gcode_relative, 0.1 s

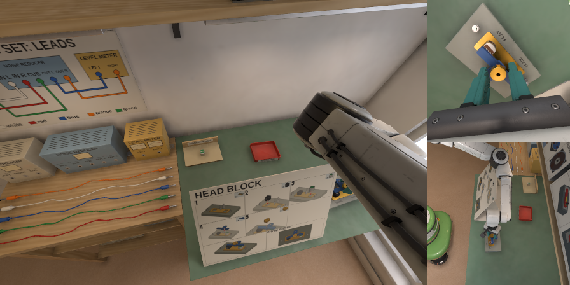R 642 -367 69, 0 0 -100, -88 47 0, 33. Base. Camera 514 178 680, 58 -14 -80, -24 -97 0

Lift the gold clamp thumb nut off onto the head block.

G91 G1 X0.4 Y0.0 Z-0.6 A0.0 B-0.1 C-11.5 S33.5
